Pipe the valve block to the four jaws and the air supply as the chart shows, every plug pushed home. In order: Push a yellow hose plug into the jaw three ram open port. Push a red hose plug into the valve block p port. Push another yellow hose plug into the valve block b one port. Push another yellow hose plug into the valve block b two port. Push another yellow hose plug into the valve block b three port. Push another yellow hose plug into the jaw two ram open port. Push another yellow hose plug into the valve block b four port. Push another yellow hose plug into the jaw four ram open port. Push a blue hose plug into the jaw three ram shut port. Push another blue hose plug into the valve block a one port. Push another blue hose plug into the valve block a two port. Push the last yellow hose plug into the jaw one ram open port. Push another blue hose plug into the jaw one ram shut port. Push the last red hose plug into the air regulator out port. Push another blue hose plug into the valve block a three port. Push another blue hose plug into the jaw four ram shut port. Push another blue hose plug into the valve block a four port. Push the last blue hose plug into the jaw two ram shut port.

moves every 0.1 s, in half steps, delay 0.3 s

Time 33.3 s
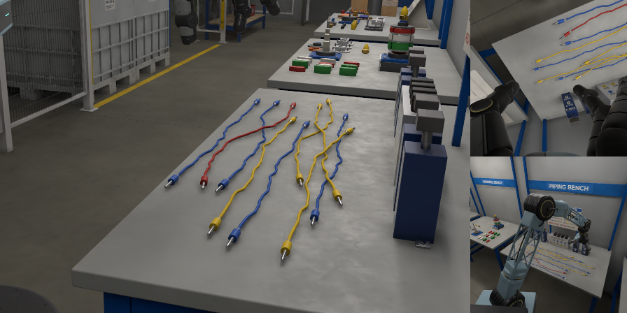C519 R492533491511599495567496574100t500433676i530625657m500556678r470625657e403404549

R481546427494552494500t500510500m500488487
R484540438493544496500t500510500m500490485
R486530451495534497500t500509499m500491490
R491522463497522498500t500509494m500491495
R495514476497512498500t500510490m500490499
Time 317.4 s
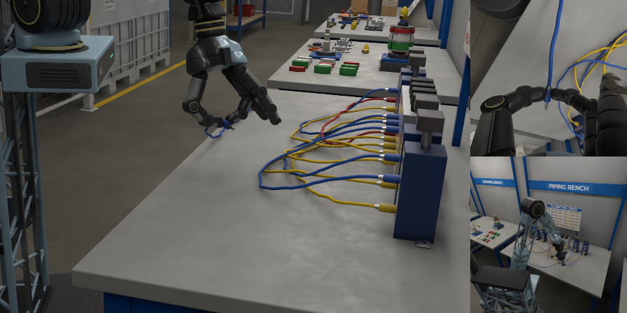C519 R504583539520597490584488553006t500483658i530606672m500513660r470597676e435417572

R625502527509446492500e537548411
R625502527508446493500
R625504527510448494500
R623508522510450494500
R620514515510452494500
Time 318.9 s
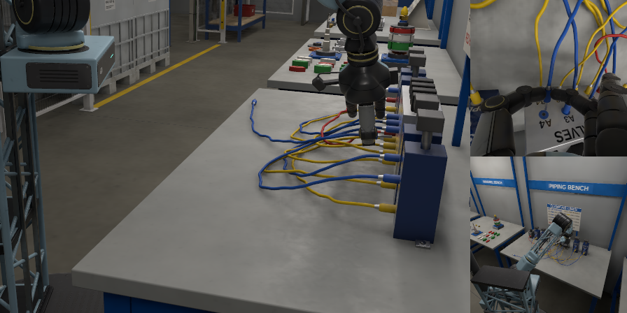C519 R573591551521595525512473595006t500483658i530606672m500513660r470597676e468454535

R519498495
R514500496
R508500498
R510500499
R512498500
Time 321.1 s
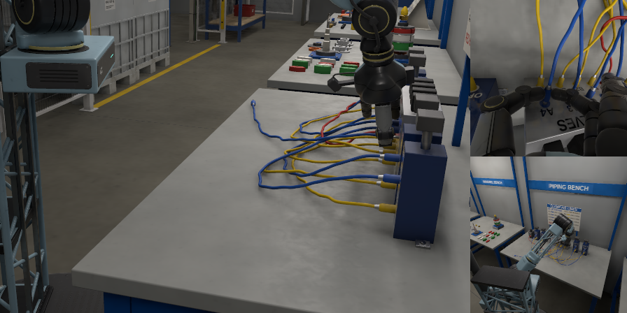C519 R581590549524594525508473596009t500482658i530605672m500514660r470594676e471458534

Ri500511493m500506499r500514493
Rt500496499i500512491m500504500r500522488
R498500499t500499499i500507495r500520488
Rt500501500i500505496r500514489
Rt500502500i500505496r500508493
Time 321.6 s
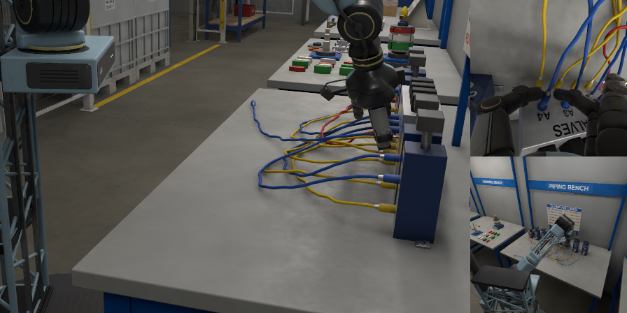C519 R580592550529592525500474596020t500477658i530613667m500520660r470608669e468457531

Ri500507494r500506495
Ri500507493
R499500497
hold
R500500500
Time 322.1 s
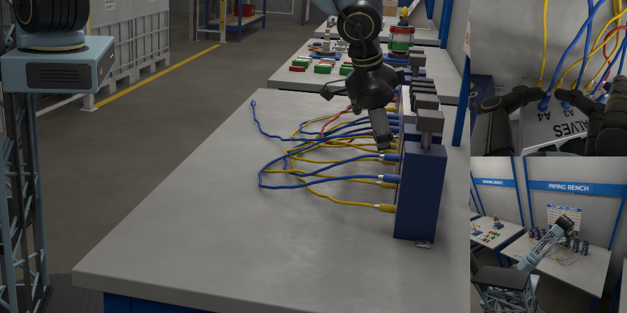C519 R579592550529592525500473596019t500478658i530621660m500520660r470625657e467457531

Ri500501500
Rt500503500i500501500m500497500
R503500499t500504500m500495500
Rt500504500m500495500
Rt500504500m500495500
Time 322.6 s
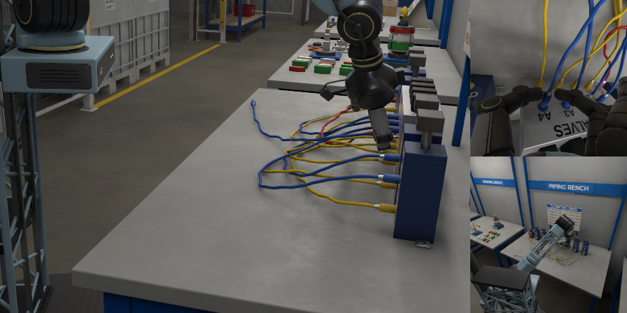C519 R579592550529592525500474596018t500478658i530625656m500520660r470624657e467457531

Rt500498500m500499500
Rt500504497i500498502m500491495r500498501
R504500500t500511493i500494505m500481488r500495504
R509498500t500516490i500492506m500475483r500493506
R513498501i500493506r500492506
R516498500t500516492i500492506m500475485r500492506
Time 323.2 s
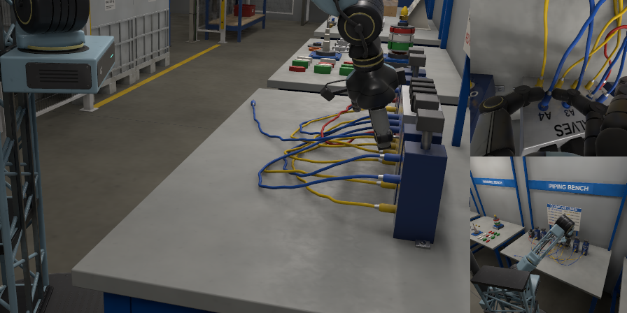C519 R580592550529592525500473596009t500481657i530624658m500514659r470623659e468458531

R520496497i500492506r500492506
R524496495500498500500t500515492i500492506r500492505
R526496494i500492505m500475484r500492505
R528496495r500492505
R524498498500500500500i500497501r500492505
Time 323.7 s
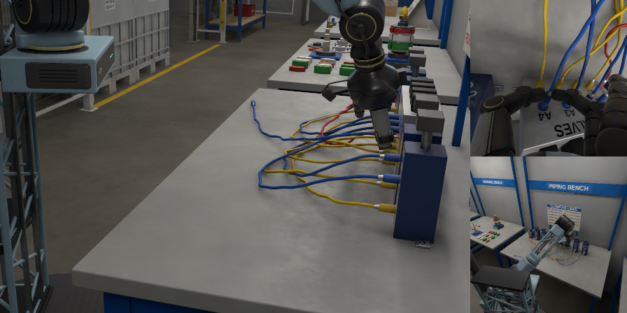C519 R580592549529592525500473596007t500483656i530611668m500514659r470612667e469459530

R522496498i500496502r500492504
R523496497i500495503r500495502
Ri500494503r500497501
R520496497r500497501
R516496500
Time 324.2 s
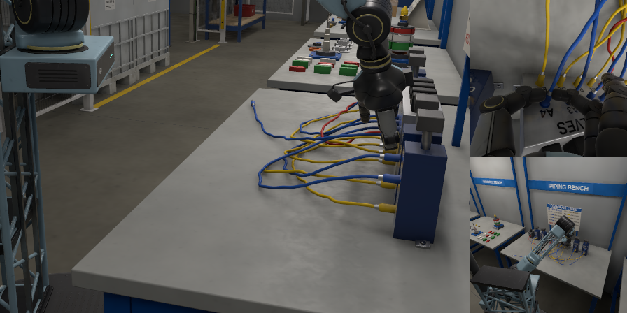C519 R583592549529592526500473596007t500483656i530603672m500514659r470599675e470460530

Ri500497501
R516496500
hold
hold
R507498499t500508496m500486493
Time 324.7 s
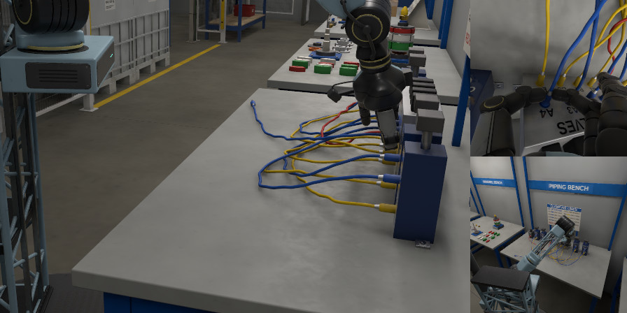C519 R583592549529592526500473596007t500483656i530596676m500514659r470595676e470460530

R500500500500500500500t500501500m500499500
R499500502t500499500m500499500
R499498502m500500499
R489486503t500499499m500500499
R474470509500496500500m500501499
R457458531498488499500t500498499m500503500
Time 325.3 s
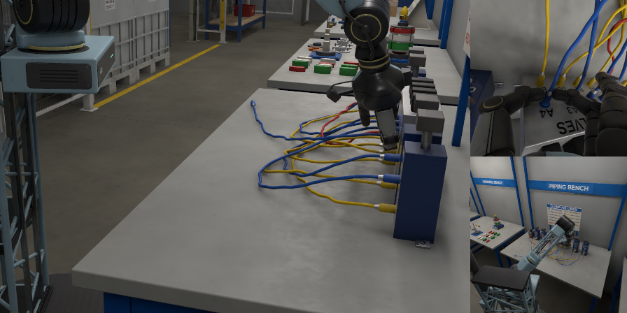C519 R583592549530592526500473596011t500481657i530595676m500515659r470595676e469459530

R446458559497480501500
R438468585496468502500t500499501i500514492m500503501r500514493
R436478604496458502500i500517491m500502501r500520489
R439488615494454503500t500499502i500516490m500502501r500519488
R445494621494454503500i500515490r500515489
